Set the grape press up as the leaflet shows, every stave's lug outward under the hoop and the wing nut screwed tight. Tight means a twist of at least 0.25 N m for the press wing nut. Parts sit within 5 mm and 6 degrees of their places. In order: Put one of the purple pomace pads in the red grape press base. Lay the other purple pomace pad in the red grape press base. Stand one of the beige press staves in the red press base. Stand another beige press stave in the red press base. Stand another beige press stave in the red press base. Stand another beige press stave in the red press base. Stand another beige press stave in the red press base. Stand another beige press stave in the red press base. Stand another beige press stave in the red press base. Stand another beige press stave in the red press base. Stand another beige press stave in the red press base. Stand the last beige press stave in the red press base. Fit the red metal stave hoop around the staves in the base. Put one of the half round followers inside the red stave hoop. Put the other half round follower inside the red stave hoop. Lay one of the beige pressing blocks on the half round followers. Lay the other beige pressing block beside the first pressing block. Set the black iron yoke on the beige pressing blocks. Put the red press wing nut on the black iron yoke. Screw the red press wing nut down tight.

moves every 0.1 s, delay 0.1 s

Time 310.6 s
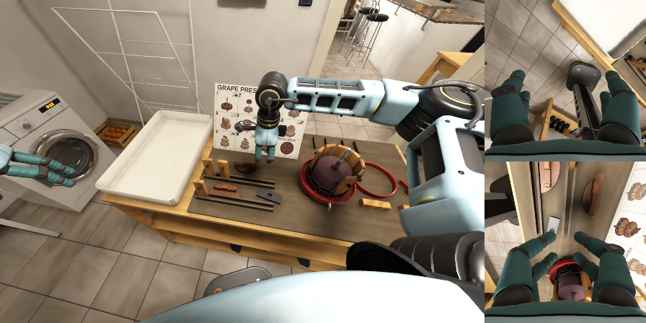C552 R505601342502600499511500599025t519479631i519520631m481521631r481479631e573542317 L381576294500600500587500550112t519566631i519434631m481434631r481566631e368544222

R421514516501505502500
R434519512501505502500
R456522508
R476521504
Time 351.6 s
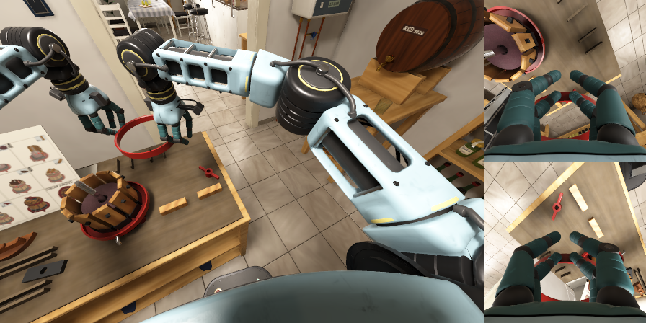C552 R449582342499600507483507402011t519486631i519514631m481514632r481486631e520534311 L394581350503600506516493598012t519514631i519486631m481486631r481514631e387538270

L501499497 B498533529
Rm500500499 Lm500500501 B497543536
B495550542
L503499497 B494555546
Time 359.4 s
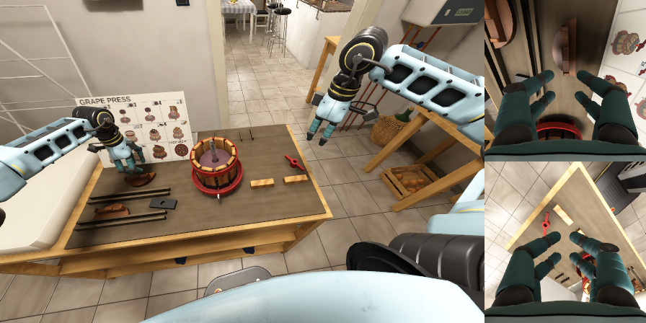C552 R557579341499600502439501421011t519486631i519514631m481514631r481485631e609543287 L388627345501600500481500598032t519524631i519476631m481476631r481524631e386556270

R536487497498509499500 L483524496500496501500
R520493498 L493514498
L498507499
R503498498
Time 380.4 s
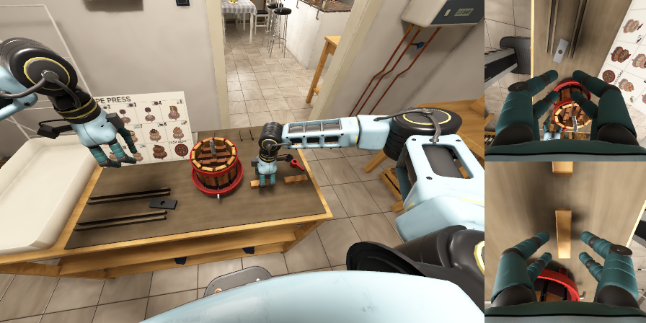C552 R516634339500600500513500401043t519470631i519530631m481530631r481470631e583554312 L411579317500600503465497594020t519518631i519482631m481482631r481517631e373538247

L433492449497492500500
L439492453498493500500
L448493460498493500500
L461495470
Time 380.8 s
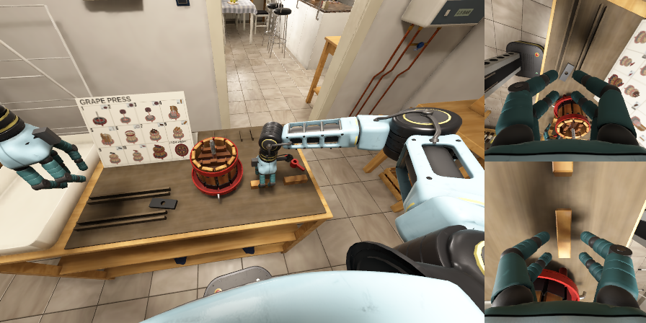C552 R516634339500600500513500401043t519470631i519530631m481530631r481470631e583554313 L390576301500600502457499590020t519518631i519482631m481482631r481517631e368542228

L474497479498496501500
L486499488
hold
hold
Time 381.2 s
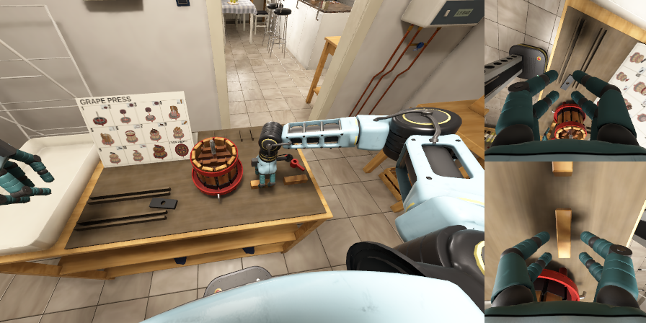C552 R516634339500600500513500401043t519470631i519530631m481530631r481470631e583554313 L381576295500600500453500589020t519518631i519482631m481482631r481517631e368544223

L501499499500500500500
L501499499
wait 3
R502500499 L502499500
L503499500
hold
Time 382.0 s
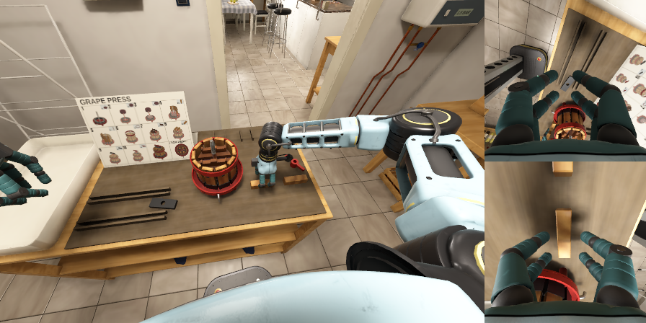C552 R516635339500600500513500401043t519470631i519530631m481530631r481470631e583554312 L381576295500600500453500588020t519518631i519482631m481482631r481517631e368544223

L502500500
hold
hold
L501499499
R501504500t500502499i500497499m500497499r500504499
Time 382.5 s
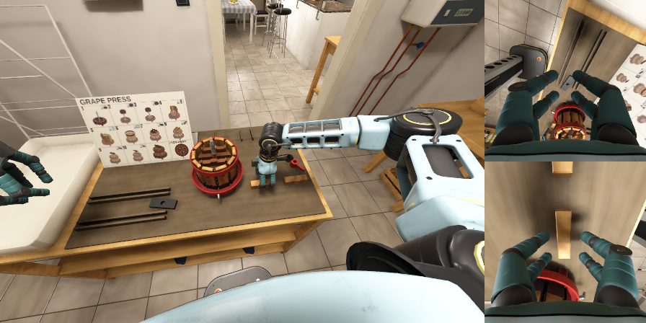C552 R516635339500600500513500401043t519470631i519530631m481530631r481470631e584554312 L381576295500600500453500588020t519518631i519482631m481482631r481517631e368544223

R501515501t500507499i500490498m500490498r500511498
R501523502t500503499i500496499m500496499r500504499
R501525501t500500501i500501501m500500501r500499501
R501520500t500504501i500497501m500497501r500503501
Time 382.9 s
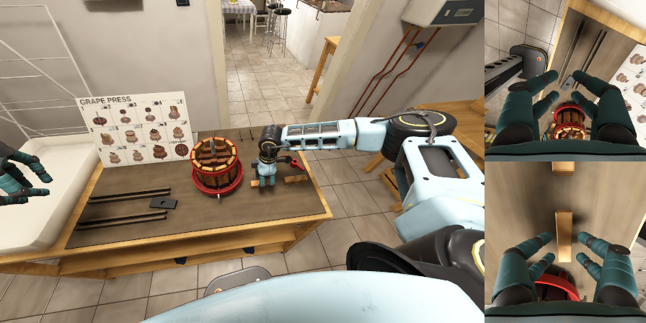C552 R516639340500600500513500401033t519475630i519524630m481525630r481476630e582557313 L381575295500600500453500588020t519518631i519482631m481482631r481517631e368544223

Rt500504501i500497501
R501505499t500505500
Rt500506500i500495500m500495500r500505500
Rt500506500i500495500m500495500r500505500
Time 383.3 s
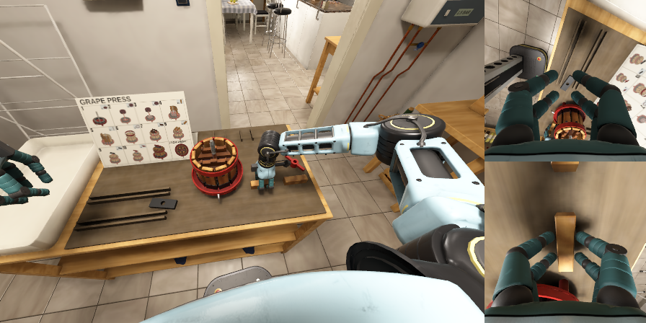C552 R516644340500600500513500401028t519478631i519522631m481522631r481479631e581558313 L382576295500600500453500588020t519518631i519482631m481482631r481517631e368544223

Rt500506500i500495500m500495500r500505500
Rt500503499i500497499m500497499r500504499
Rt500508496i500487495m500487495r500512495
Rt500514494i500478491m500478491r500521491
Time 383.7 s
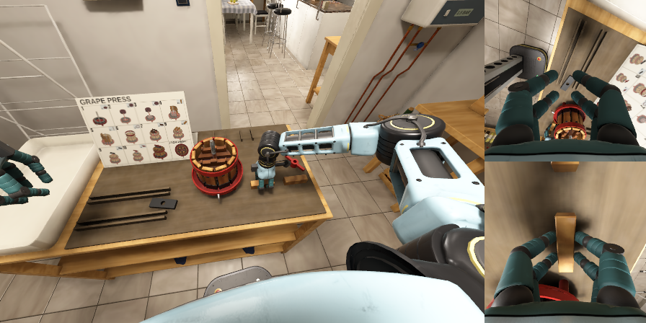C552 R516644340500600500513500401022t519482631i519520631m481520631r481482631e581558313 L381576295500600500453500588020t519518631i519482631m481482631r481517631e368544223

Rt500516493i500475489m500475489r500524489
R500494499r500523490
R499482499500501500500
R496465500500504500500
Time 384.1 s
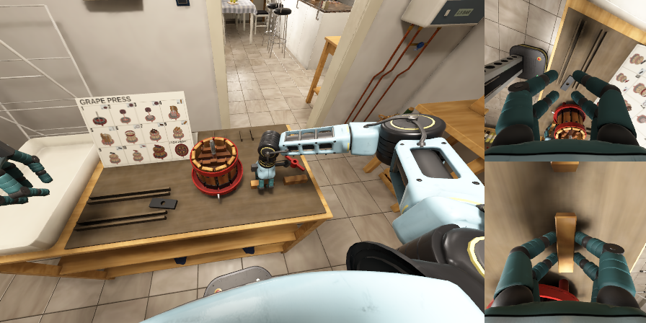C552 R516642340500600500513500401020t519483630i519519631m481519631r481483631e582558313 L382576295500600500453500588020t519518631i519482631m481482631r481517631e368544223

R492446500500507500500
R487431502500511500500e498473503
R484421502500514500500e493469504
R478416503500518500500e487467506
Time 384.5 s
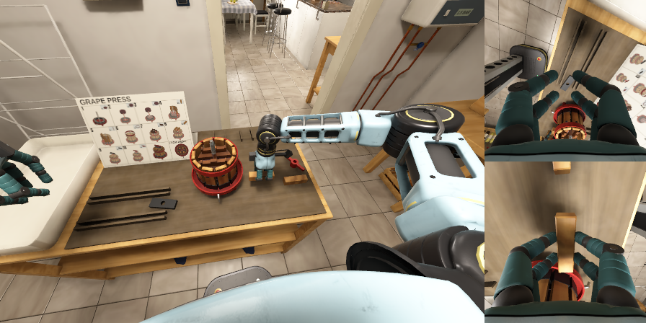C552 R512622340499600501502501400020t519483630i519519631m481519631r481483631e582550313 L381576295500600500453500588020t519518631i519482631m481482631r481517631e368544223

R472416504499523500500e479467508
R461421506499532500500
R448430508499543500500
R436441510499552500500
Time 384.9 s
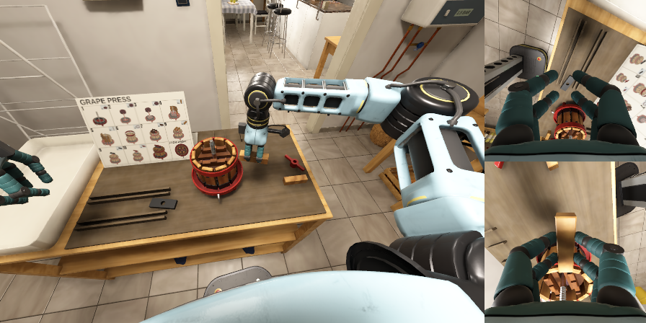C552 R498594343500600500462500407020t519483630i519519631m481519631r481483631e573540317 L381576295500600500453500588020t519518631i519482631m481482631r481517631e368544223

R427450511500559500500
R423464511500563500500
R420483511501565500500
R428505510501559501500
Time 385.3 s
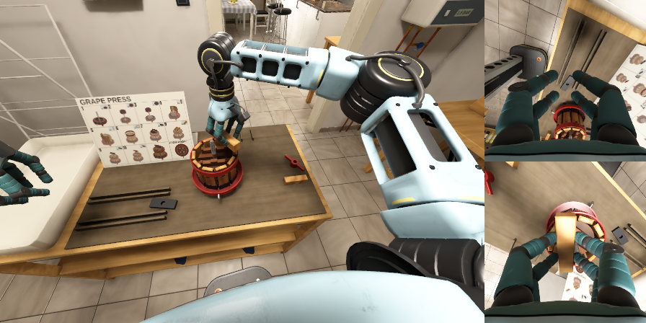C552 R476583347501600499416500446020t519483630i519519631m481519631r481483631e547533319 L382576295500600500453500588020t519518631i519482631m481482631r481517631e368544223

R446529508501545501500
R467540505501529501500
R485538503502515501500
R495526501502507501500
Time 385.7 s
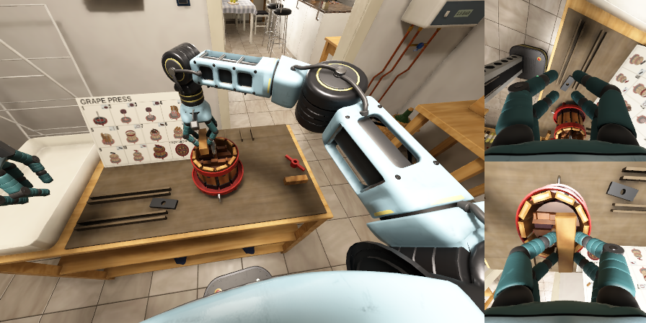C552 R461593349501600499401501485020t519483630i519519631m481519631r481483631e531538317 L382576295500600500453500588020t519518631i519482631m481482631r481517631e369544223

R499514500
R500506499
hold
hold
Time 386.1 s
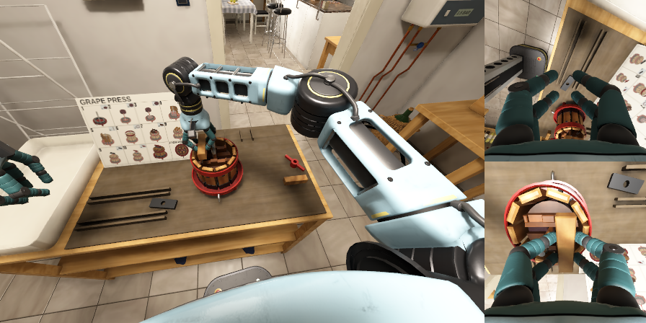C552 R460597349500600500401500488020t519483630i519519631m481519631r481483631e530540317 L382576295500600500453500588020t519518631i519482631m481482631r481517631e368544223

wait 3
Rt500514495
R502499499
hold
hold
R506506499500500501500
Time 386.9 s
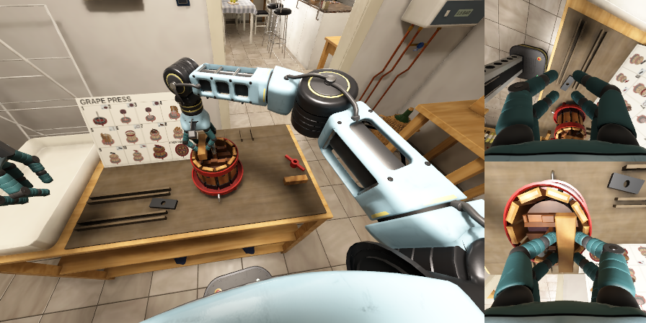C552 R461597349500600500401500487020t519483630i519519631m481519631r481483631e531540317 L382576295500600500453500588020t519518631i519482631m481482631r481517631e368544223

R510513499501500502500
R510518499
R507517499
R504514499500499501500
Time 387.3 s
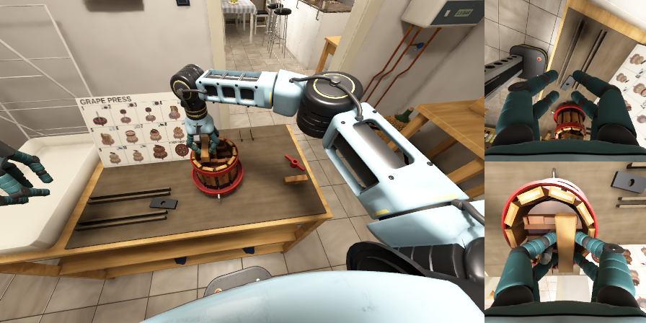C552 R463602349498600501401499487020t519483630i519519631m481519631r481483631e534541318 L382576295500600500453500588020t519518631i519482631m481482631r481517631e368544223

R502510499
R501506499
hold
hold
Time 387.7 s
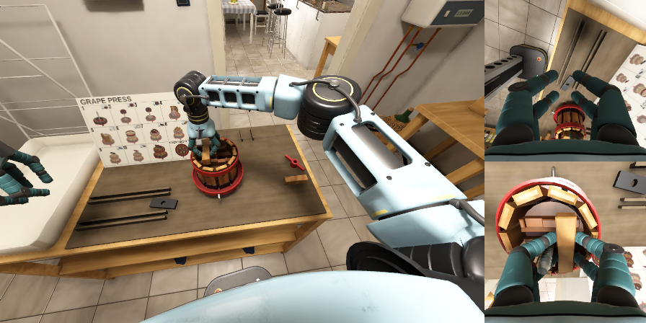C552 R463605350498600501401498486020t519483630i519519631m481519631r481483631e535543319 L382576295500600500453500588020t519518631i519482631m481482631r481517631e369544223

hold
hold
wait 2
Rt500510497i500482493m500483493r500516494
R502498499t500503499i500495498m500495498r500505498
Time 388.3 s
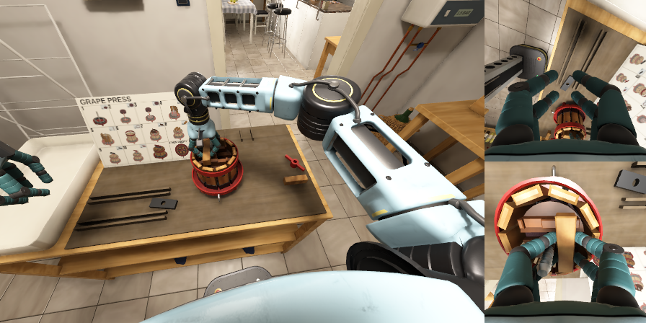C552 R463605349498600501401498486020t519483630i519519631m481519631r481483631e535543318 L382576295500600500453500588020t519518631i519482631m481482631r481517631e368544223

Rt500499500i500501500m500501500r500499500
R502496499t500497500i500503500m500503500r500497500
R502486499t500497500i500503500m500503500r500497500
R503473499t500500499i500500499m500500499r500500499
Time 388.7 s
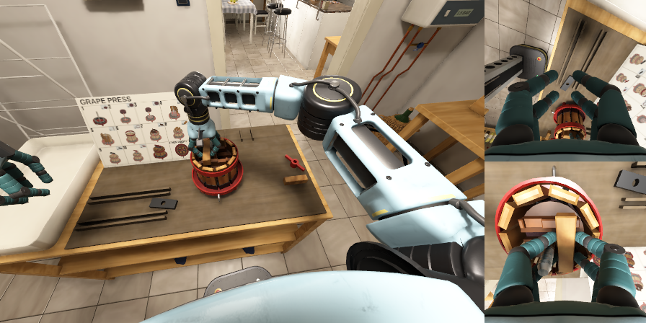C552 R463604349498600501401498486025t519480631i519522631m481521631r481480631e535542318 L382576295500600500453500588020t519518631i519482631m481482631r481517631e368544223

R509456498500496500500t500492500i500507500m500508500r500492500
R521448497500491500500t500491500i500507500r500491500
R543457496500479500500
R566478496500468499500i500504500
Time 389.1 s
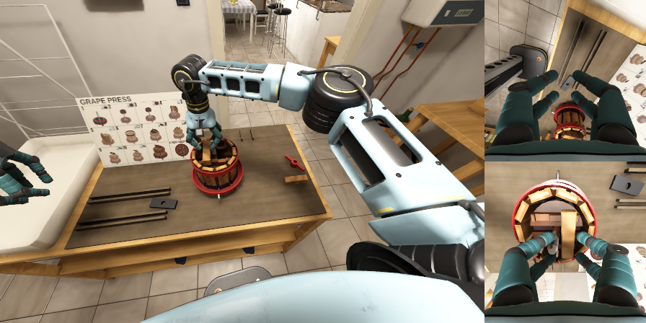C552 R469589349498600501403498477040t519472631i519528631m481528631r481473631e541535319 L382576295500600500453500588020t519518631i519482631m481482631r481517631e369544223

R579504495499461499500
R583524495499459499500e575509496
R581537494499460499500e571517491
R579543493499460498500e568519485
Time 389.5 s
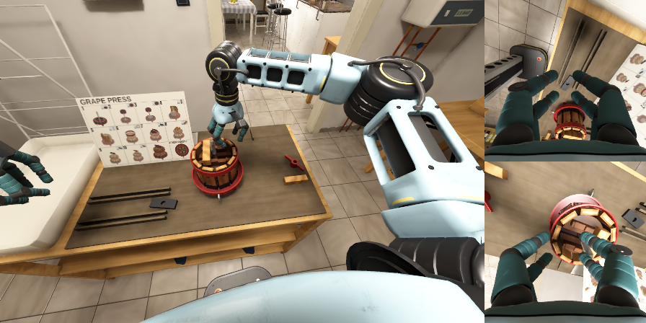C552 R490592348497600501418499442043t519471631i519530631m481529631r481471631e566537318 L382576295500600500453500588020t519518631i519482631m481482631r481517631e368544223

R578546493499461498500
R578547493499461498500
R578548493500461499500
R578547493500461499500
